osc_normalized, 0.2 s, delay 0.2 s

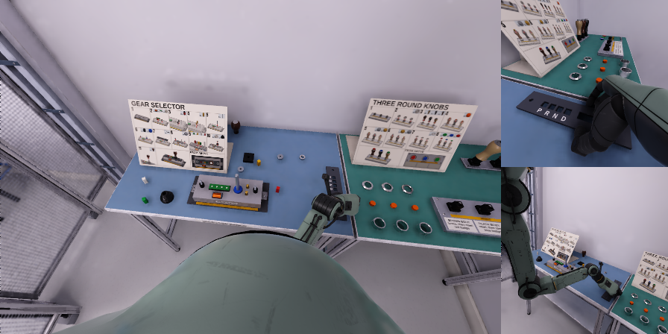R 540 -316 856, 53 3 -85, 1 -100 -3, 31, tips 21 20 133, 22 89 131, 8 52 83, -13 49 73. Base. Camera 102 8 1647, 58 6 -81, 11 -99 0

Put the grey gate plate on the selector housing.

[0.000, 0.001, 0.040, 0.000, 0.000, 0.000, 0.71, 0.000, 0.012, 0.001, -0.001, -0.012, 0.000, 0.000, 0.001, -0.012, 0.000, 0.000, 0.000, 0.000, 0.000, 0.000]
